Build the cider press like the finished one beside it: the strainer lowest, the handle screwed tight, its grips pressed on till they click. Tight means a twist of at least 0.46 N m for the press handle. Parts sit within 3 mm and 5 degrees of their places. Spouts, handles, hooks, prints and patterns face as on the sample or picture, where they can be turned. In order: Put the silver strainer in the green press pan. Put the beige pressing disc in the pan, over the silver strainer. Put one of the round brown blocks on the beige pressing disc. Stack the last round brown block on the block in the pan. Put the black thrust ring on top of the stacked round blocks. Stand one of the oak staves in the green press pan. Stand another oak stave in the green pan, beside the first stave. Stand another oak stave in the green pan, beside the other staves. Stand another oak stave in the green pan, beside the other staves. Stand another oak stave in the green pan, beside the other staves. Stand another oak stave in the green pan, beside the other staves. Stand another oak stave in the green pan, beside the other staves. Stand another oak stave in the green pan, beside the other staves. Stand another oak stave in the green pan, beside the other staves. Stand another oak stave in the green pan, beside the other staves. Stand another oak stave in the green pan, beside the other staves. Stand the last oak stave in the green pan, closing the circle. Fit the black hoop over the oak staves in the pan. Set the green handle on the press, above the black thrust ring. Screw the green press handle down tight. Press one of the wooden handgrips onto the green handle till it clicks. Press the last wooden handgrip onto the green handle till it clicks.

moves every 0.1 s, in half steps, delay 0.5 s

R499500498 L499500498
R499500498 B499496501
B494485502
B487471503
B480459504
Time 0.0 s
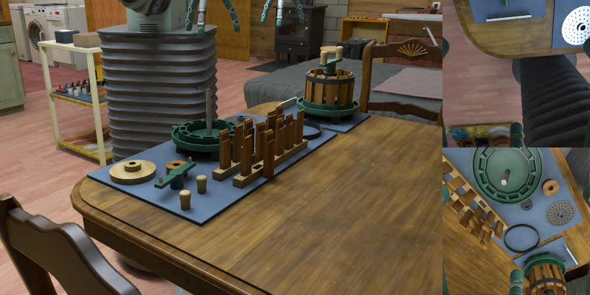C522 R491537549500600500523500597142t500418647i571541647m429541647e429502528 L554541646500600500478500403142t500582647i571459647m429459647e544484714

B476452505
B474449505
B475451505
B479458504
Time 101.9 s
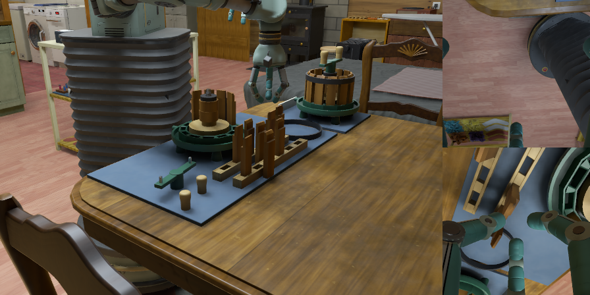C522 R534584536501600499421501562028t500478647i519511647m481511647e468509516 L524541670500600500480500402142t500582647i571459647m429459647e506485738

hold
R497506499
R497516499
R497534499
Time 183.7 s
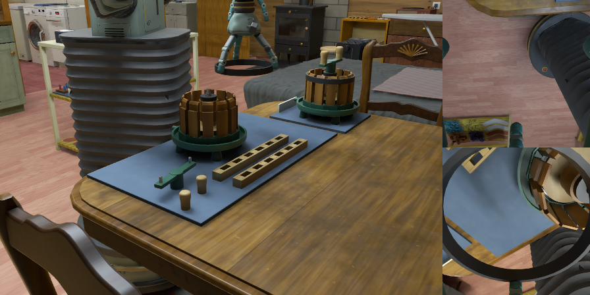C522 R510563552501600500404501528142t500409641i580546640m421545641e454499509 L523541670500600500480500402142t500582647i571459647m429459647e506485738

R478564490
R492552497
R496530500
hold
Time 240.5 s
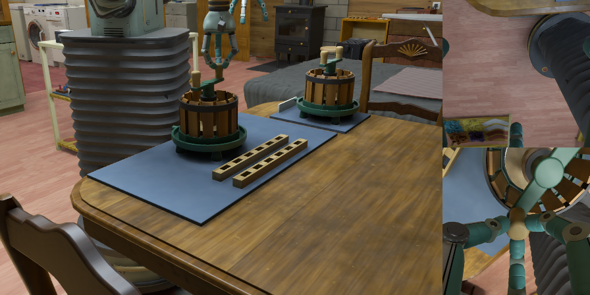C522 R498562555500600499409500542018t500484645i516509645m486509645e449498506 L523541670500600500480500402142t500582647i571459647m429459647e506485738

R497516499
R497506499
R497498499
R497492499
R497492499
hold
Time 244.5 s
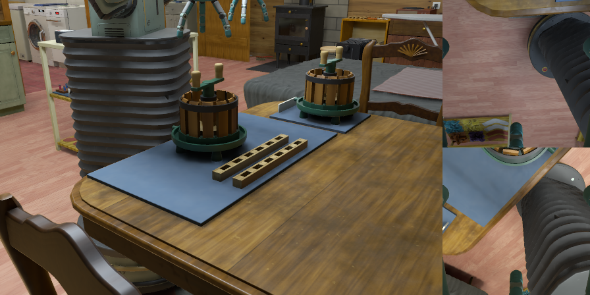C522 R486542577500600500409500542142t500418647i571541646m429541646e455485514 L523541670500600500480500402142t500582647i571459647m429459647e506485738

done
